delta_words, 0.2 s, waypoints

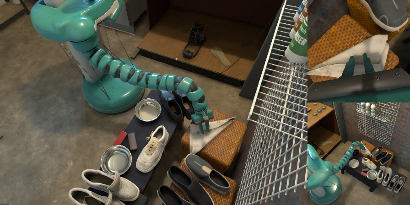R 222 1047 498, 21 85 -48, -92 0 -40, 25. Camera 1094, -6 83 56, 100 7 0

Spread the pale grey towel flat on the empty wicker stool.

R right 1 down 18 cw 1
